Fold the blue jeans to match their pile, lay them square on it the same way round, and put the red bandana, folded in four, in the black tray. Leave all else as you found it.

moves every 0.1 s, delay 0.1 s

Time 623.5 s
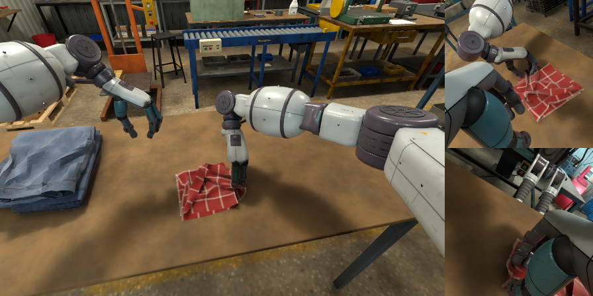C541 R514644378500600493503493400024t521534653i530576655m506581655e588569337 L437601386502599485400500491031t521467653i530417655m506416655e371548293 E488541

R500503497t501505500i500494500m500494500
R501503497t501506500i500494500m500495500
R501503497t500506500i500494500m500494500
R501503497t500506500i500493500m500494500
R501503497t500506500i500493499m500494500
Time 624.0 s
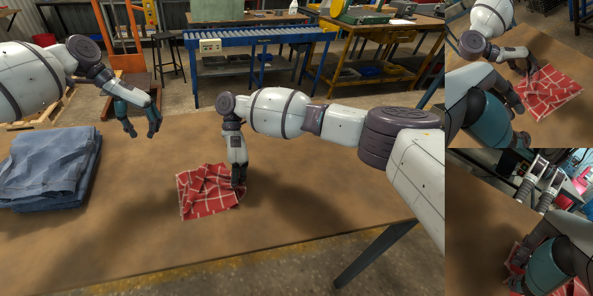C541 R514644376500600493503493400009t521541654i530567655m506573655e589569337 L437601386502599485400500491031t521467653i530417655m506416655e372548293 E488541

R501503497t500506500i500494499m500494500
R500503497t501507500m500494500
R500503497t501502499m500494499
Rt501504499m500497499
Rt502519494i498486495m500495497
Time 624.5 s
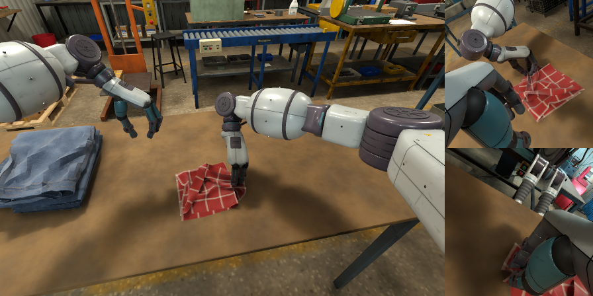C541 R514644375500600493503493400000t521544654i531564655m506564655e589569337 L437601386502599485400500491031t521467653i530417655m506416655e371548293 E488541

Rt504533488i498478491m501492496
R501504499t505541482i498472487m501489494
hold
hold
R500503500
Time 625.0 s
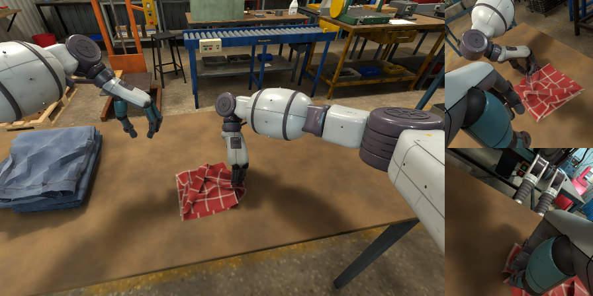C541 R514644375500600493503493400000t520545654i530563655m506561653e590569337 L437601386502599485400500491031t521467653i530417655m506416655e371548293 E488541

hold
hold
hold
R499499499500502499500
R498495499501503499500
R496489498502505500500
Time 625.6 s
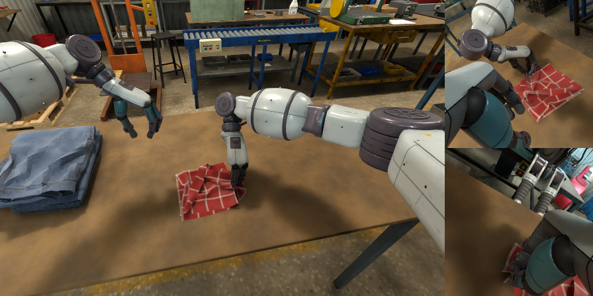C541 R514643375501600493502493400000t520545654i530563655m506562653e590569337 L437601386502599485400500491031t521467653i530417655m506416655e371548293 E488541

R493485497503507500500
R491482495504509500500
R489482494505511499500
R488483494505513499500
R487484493505513499500e511490498
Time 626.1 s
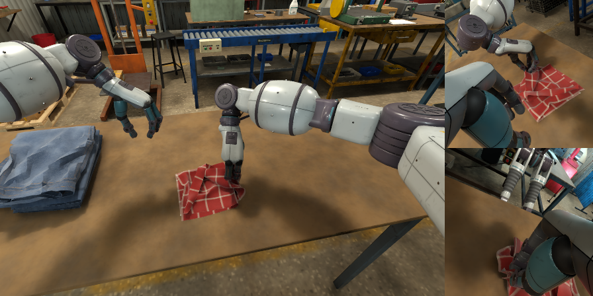C541 R510635373501600500487500401000t520545654i530563655m506562653e594566336 L437601386502599485400500491031t521467653i530417655m506416655e371548293 E488541

R487486493505512500500
R487487493505511500500
R488490494504509500500
R491492495503507500500
R495496497501504500500
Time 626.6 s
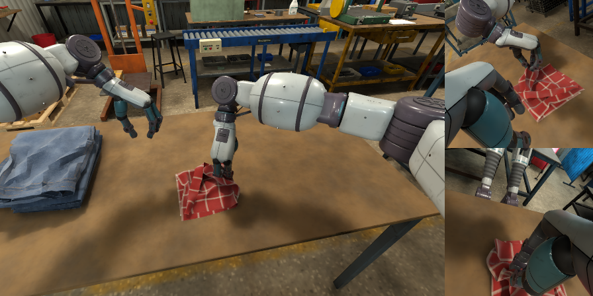C541 R503629370504600508469509406000t520545654i530563655m506562653e598563335 L437601386502599485400500491031t521467653i530417655m506416655e371548293 E488541

hold
hold
hold
hold
hold
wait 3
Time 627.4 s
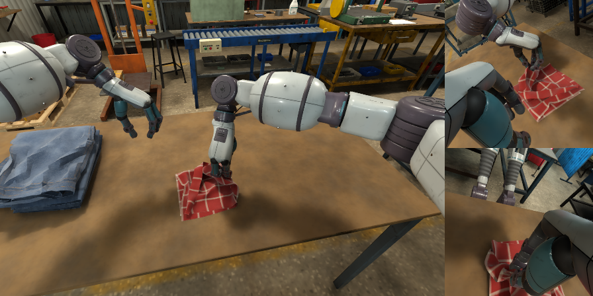C541 R503628369504600508466509406000t520545654i530563655m506562653e598562335 L437601386502599485400500491031t521467653i530417655m506416655e372548293 E488541

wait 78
R497500498501503500500
R493501496502506499500
R489501493504509498500
R486501491505511498500e502496500
R484501490505513498500e502495500
R483502489505514498500
